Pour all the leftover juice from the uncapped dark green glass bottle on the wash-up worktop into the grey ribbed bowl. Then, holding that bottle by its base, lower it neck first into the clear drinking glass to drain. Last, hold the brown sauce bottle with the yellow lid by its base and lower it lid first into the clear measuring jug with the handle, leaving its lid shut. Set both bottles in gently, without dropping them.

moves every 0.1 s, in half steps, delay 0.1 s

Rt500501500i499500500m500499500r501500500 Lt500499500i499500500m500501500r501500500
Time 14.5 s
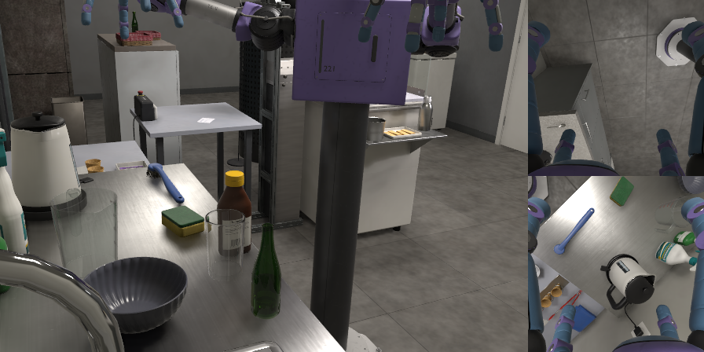C520 R423518570513594468411496454195t500390679i609500679m500609679r391500679 L571517479500600500412500547195t500610679i610500679m500390679r390500679

R505506484496500491500t500512500i488500500m500488500r512500500 L496506485493504498500t500488500i488500500m500512500r512500500
R511516459489502478500 L489516463485512494500i488500500m500512500r512500500
R513522445485504474500t500510500i489500500m500489500r511500500 L485522454480516490500t500489500i489500500m500511500r511500500
R515520444485504474500t500506499i490500499m500490499r510500499 L487522460480516490500t500494500i489500500m500511500r511500500
R516516448485502474500t500505500i489500500m500489500r511500500 L490518467480516490500t500495500i489500500m500511500r511500500
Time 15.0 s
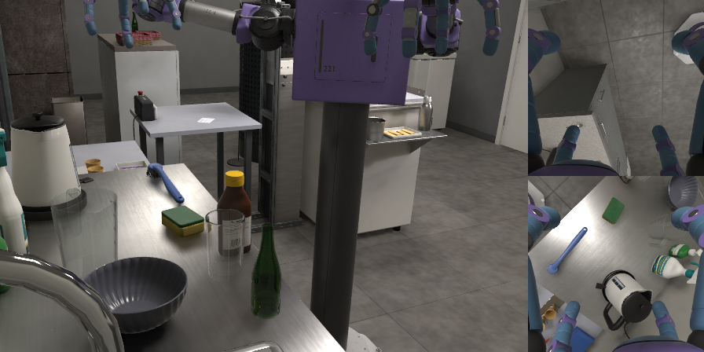C520 R427521560528587459411507455171t500404679i595500679m500595679r405500679 L568520471505599488417511555172t500596679i595500679m500405679r405500679

R514516446485502474500t500505500i489500500m500489500r511500500 L492520466480516490500t500495500i489500500m500511500r511500500
R512518440485504474500t500507500i488500500m500488500r512500500 L491520469482516489500t500494500i489500500m500511500r511500500
R516516438487504472500t500508500i489500500m500489500r511500500 L494518472482516489500t500493500i489500500m500511500r511500500
R518516438487504472500t500509500i489500500m500489500r511500500 L498516474483516491500t500492500i496500500m500504500r504500500
R518518428485504471500t500509500i488500500m500488500r512500500 L498520471483518488500t500491500i496500500m500504500r504500500
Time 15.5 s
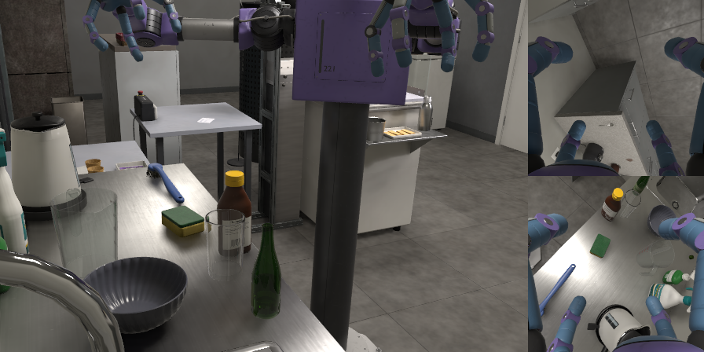C520 R431526544547572448414524456143t500415679i578500679m500578679r422500679 L567525463511595470428528563146t500586679i579500679m500421679r421500679

R523522415482504463500t500509500i488500500m500488500r512500500 L499522468481524485500t500491500i497500500m500503500r503500500
R526528395479506453500t500509500i488500500m500488500r512500500 L495524461477528480500t500498500i490500500m500510500r510500500
R529532383479508449500t500509500i488500500m500488500r512500500 L495528454477530477500t500499500i498500500m500502500r502500500
R534532379476510445500t500509500i488500500m500488500r512500500 L494526449476532475500t500498500
R536530382475512444500t500511500i488500500m500488500r512500500 L495524444474532472500
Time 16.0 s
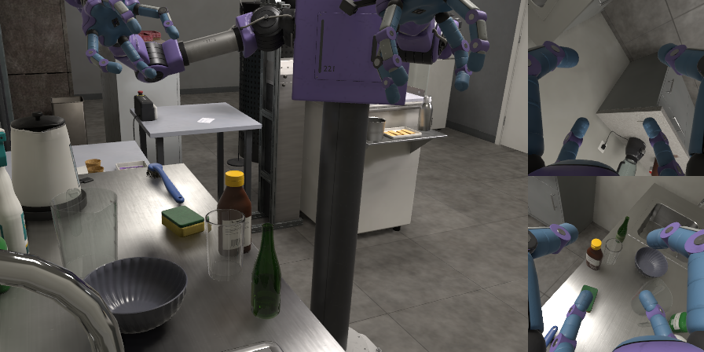C520 R440531517567538436427551454112t500429679i560500679m500560679r440500679 L567531451517585450453551571134t500579679i575500679m500425679r425500679

R534532389476516443500t500512500i495500500m500495500r505500500 L493526438474534469500
R533534397478518444500t500512500i495500500m500495500r505500500 L492528433473536465500
R534532406478520444500t500512500 L491530432471536465500
R532532416479522443500t500503499i492500498m500492498r508500498 L488534428468538461500
R530532424480526445500t500512496i478500493m500478493r522500493 L487532430467538460500
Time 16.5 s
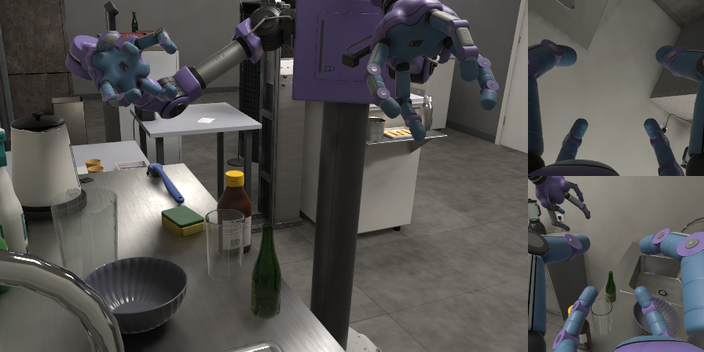C520 R450538490564489424453573451086t500446679i552500679m500552679r449500679 L565538432520564426496576565134t500577679i576500679m500424679r424500679

R526532435483528445500t500504499i494500499m500494499r506500499 L485532434466538455500
R522530443486528442500t500513497i487500496m500487496r513500496 L481532439463538455500
R518532448491528442500t500497503i513500504m500513504r487500504 L479534449463536455500
R518530451495530444500t500496502 L477534457462534453500
R519526453500530444500 L476534465462534453500
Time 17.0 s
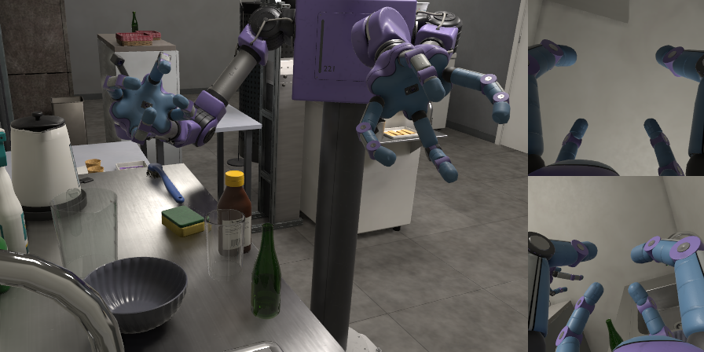C520 R455544474529457415483585451076t500451678i546500678m500546678r454500678 L560545417513531406547581534134t500577679i576500679m500424679r424500679

R521524454505530444500 L473534475462532453500
R525520456509530446500 L472534486461532455500
R524516459514528446500 L469534499461532452500
R524510459518526448500 L467534513461532452500
R524510459520524450500 L464534522461532452500
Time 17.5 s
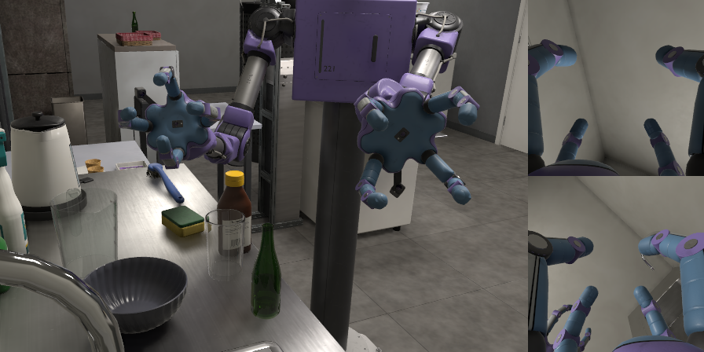C520 R459549462486462409516590460084t500448679i552500679m500552679r448500679 L551552414491498400583555491134t500577679i576500679m500424679r424500679

R532514456524520452500 L463534531462530453500
R538520451528518451500 L465534537464530452500
R543524450532514453500 L467532540464530452500
R544524452533510455500 L470530543464530452500
R543526455536506455500 L469528546464530452500
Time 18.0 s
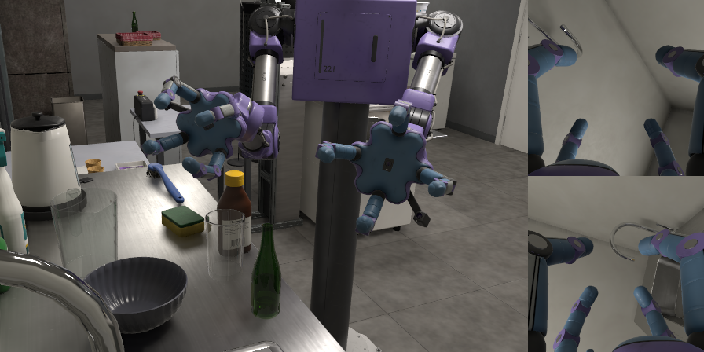C520 R469556449464496407550584477084t500448679i552500679m500552679r448500679 L540560424460478411590506458134t500577679i576500679m500424679r424500679

R544524459539502455500 L469528549465532451500
R549524463540496457500 L470528550465532451500
R550524467543494457500 L470528550465532451500
R552524473545492456500 L472528552465532451500
R553522480547492457500 L472526552465532451500
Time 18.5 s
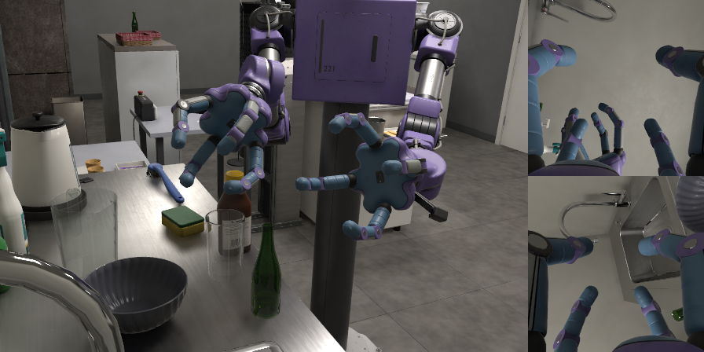C520 R482564439474542413579560506084t500448679i552500679m500552679r448500679 L531567438428479434567452443134t500577679i576500679m500424679r424500679

R553524490547490457500 L473526553465534451500
R552524496546490458500 L473526553465534451500
R549528505543490460500 L476524551468532454500
R544528512539492463500 L478522547471530459500
R539528515536492468500 L483518540475526464500
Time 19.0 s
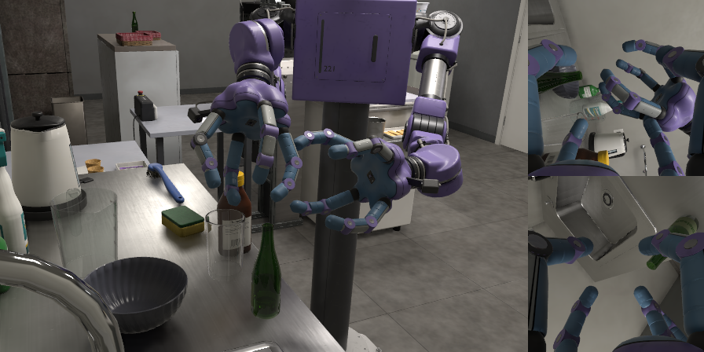C520 R497573440502577436593521529084t500448679i552500679m500552679r448500679 L523574453408498460523415452134t500577679i576500679m500424679r424500679

R533524517529494473500 L485516534479522469500
R520514513518496484500 L492508519487516482500
L498502507495508494500
R500502500 L500500500
R500500500502500499500
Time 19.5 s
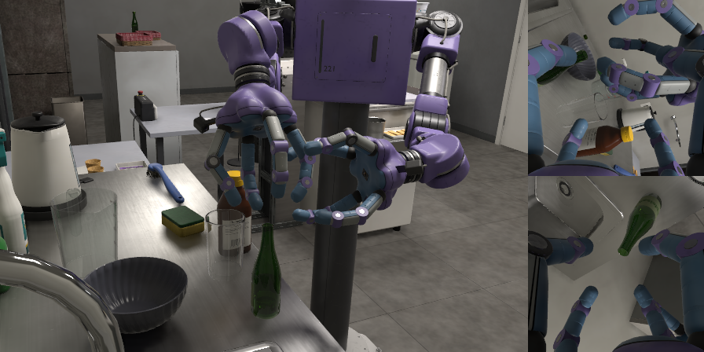C520 R503576443514584448594505533084t500448679i552500679m500552679r448500679 L521577458405508470505408461134t500577679i576500679m500424679r424500679

hold
hold
R500524497502500499500t500511500i489500500m500489500r511500500
R502546493503502498500t500512500i488500500m500488500r512500500
R503562490504502499500t500512500i487500500m500487500r513500500
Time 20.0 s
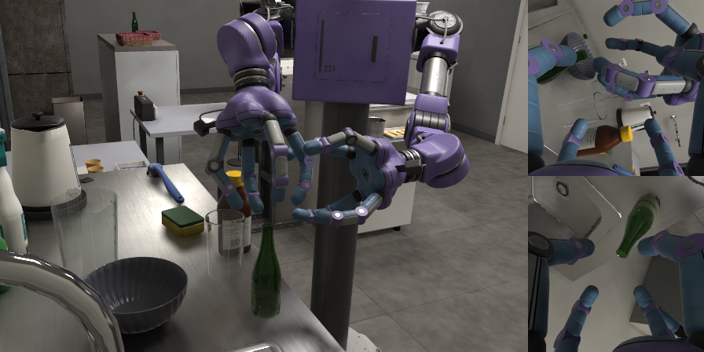C520 R503581442515585449594503533069t500456679i545500679m500545679r455500679 L521577458405508470505408460134t500577679i576500679m500424679r424500679

R504558489503502500500t500512500i487500500m500487500r513500500
R503548490502502499500t500512500i487500500m500487500r513500500
R501536492t500512500i487500500m500487500r513500500
R501520494t500513499i486500499m500486499r513500499
R502508499t500512499i486500499m500486499r514500499
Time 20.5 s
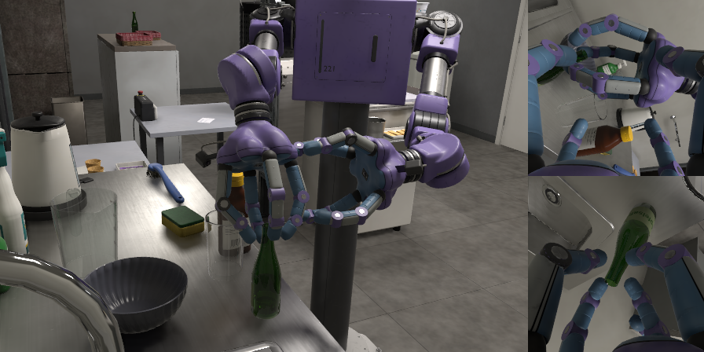C520 R504592440515586451595502532033t500474679i527500680m500527680r473500679 L521577458405508470505408460134t500577679i576500679m500424679r424500679

R502502499t500512500i487500499m500487499r513500499
Rt500500499i497500499m500498499r502500499
Rt500502497i492500494m500496496r508500494
Rt500506494i487500490m500490492r515500490
R500500500t500508495i485500490m500488492r517500490
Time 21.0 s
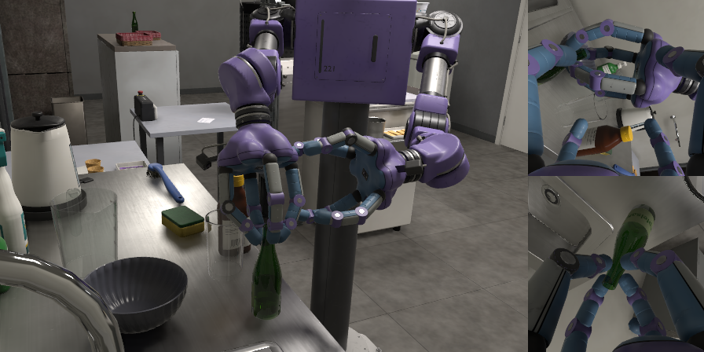C520 R504593440515586451595502532018t500481677i521500679m500518677r478500679 L521577458405508470505408460134t500577679i576500679m500424679r424500679

Rm500490494r515500491
Ri487500493r515499492
Rm499491495
hold
R500496500m498491495
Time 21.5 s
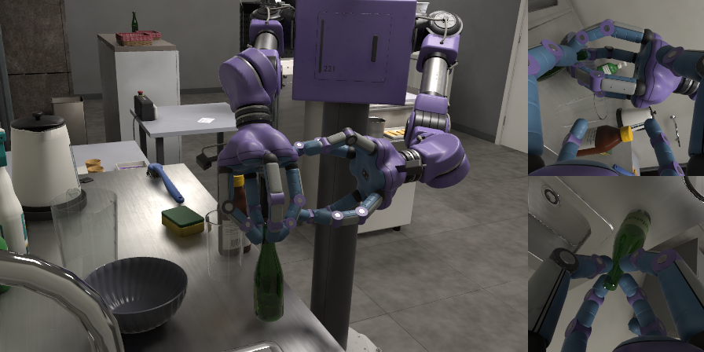C520 R504593440515586451595502532017t500481677i520500677m501517676r480500678 L521577458405508470505408460134t500577679i576500679m500424679r424500679

R500490500
R500480500
R500466500i490500495r513499493
R498454504497494500500
R497444512493486498500
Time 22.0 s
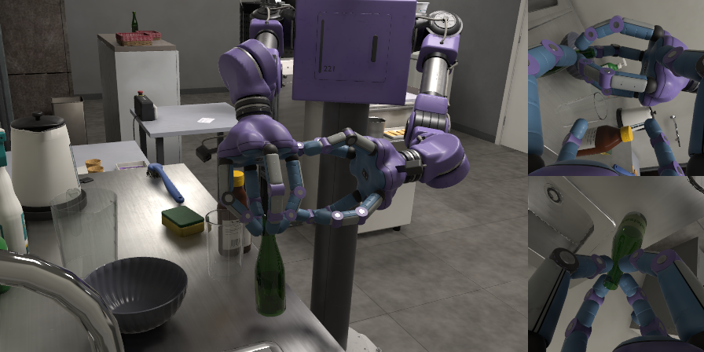C520 R504586440516585450594502533017t500481677i519500677m501517676r480500678 L521577458405508470505408460134t500577679i576500679m500424679r424500679

R491442524488474497500
R489442536482462496500
R487444545476450495500
R484446552472442493500
R483450550472444493500t500508496m497492496r513498493
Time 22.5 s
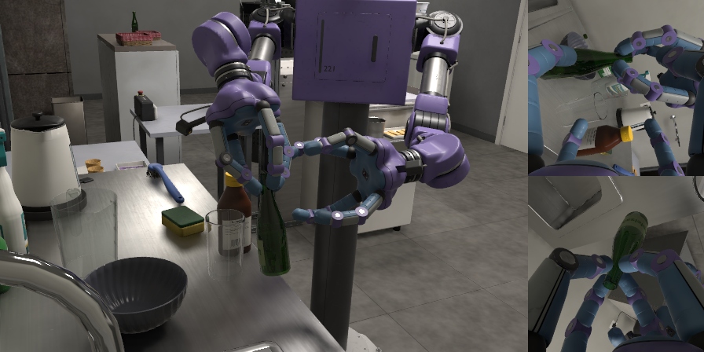C520 R502571450537575445577509564017t500481677i519500677m501517676r480500678 L521577458405508470505408460134t500577679i576500679m500424679r424500679

R487456542475450494500
R491466532482460493500
R494478522488472494500
R495488514492484496500
R498494507
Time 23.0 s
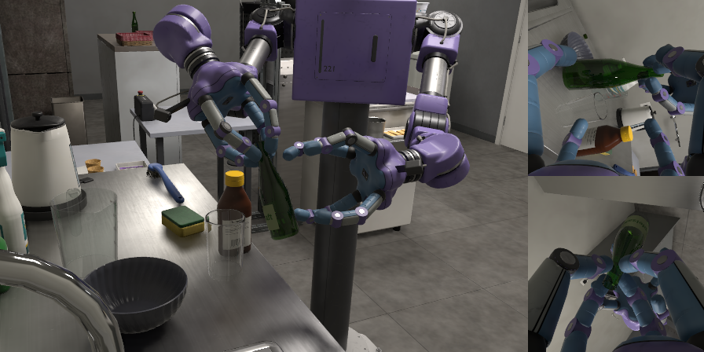C520 R500563458556565449555518582017t500481677i519500677m500517677r480499678 L521577458405508470505408460134t500577679i576500679m500424679r424500679

hold
hold
hold
Rt500508495i491499495r514499492 L481496495500494493500t500489500i488500500m500512500r512500500
L463494488499488486500
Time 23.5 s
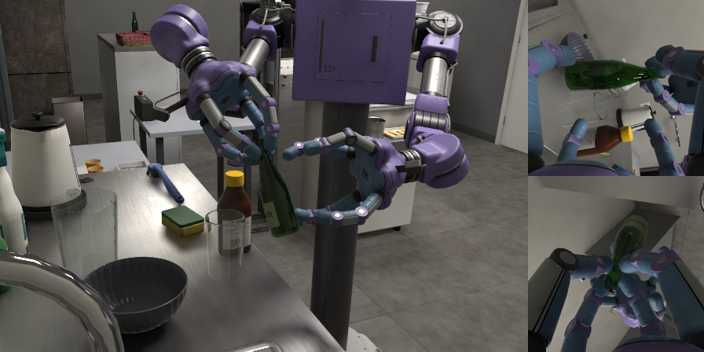C520 R500563458557565449554518582017t500481677i519500677m500517677r480499678 L519577457406509468504408460130t500575679i575500679m500425679r425500679

L451492485498486484500t500489500i488500500m500512500r512500500
L451496482498488487500t500488500i488500500m500512500r512500500
L458500484t500488500i488500500m500512500r512500500
L469504489499496496500t500487500i488500500m500512500r512500500
L484502492t500487500i487500500m500513500r513500500
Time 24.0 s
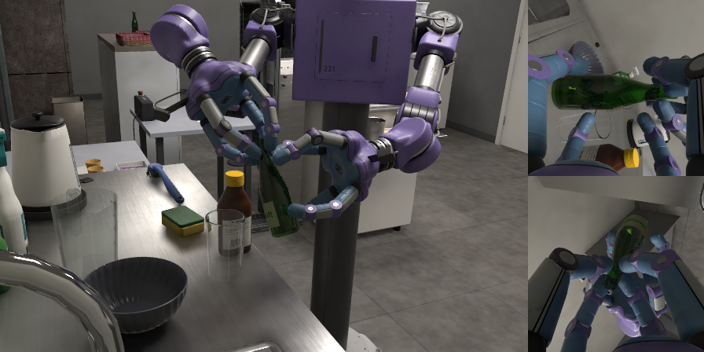C520 R500563458557565449554518582017t500481677i519500677m500517677r480499677 L508577453410517461499408462091t500555679i555500679m500445679r445500679

Rt500509495i491498496m497492495 L492500496t500487500i487500500m500513500r513500500
Lt500487500i487500500m500513500r513500500
L500500500t500487500r513500500
Lt500487500i500499499m500500499r513500500
Lt500487499r513500499
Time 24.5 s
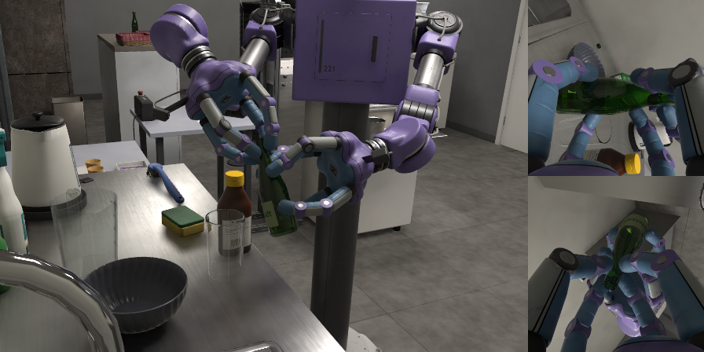C520 R500562458557565449554518582017t500481677i519500677m500517676r480499678 L507577452410518460498408462062t500536680i545501680m499455680r463500680

Lt500497499i497499498m501503498r507500499
Lt500496497i487500497m501515496r506501496
Lt500492495i482500495m501522493r512503493
Lt500488494i479498494m501524493r516502492
Lt500487494m502520493
